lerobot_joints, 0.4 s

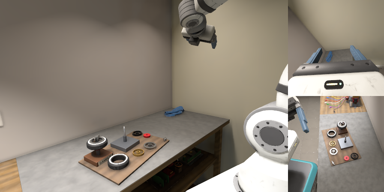R joints -9 -22 131 -80 61 -60, 422 -139 453, 53 -79 -30, -84 -45 -30, 94. Torso joints 355. Camera -98 412 362, 88 -44 -18, -45 -89 -4
{"j1.pos": -8.8, "j2.pos": -22.4, "j3.pos": 130.7, "j4.pos": -79.8, "j5.pos": 61.3, "j6.pos": -60.0, "grip.pos": 85, "t1.pos": 354.8}

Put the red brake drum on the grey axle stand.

{"j1.pos": -12.9, "j2.pos": -16.7, "j3.pos": 134.5, "j4.pos": -79.8, "j5.pos": 54.9, "j6.pos": -55.9, "grip.pos": 47, "t1.pos": 354.8}
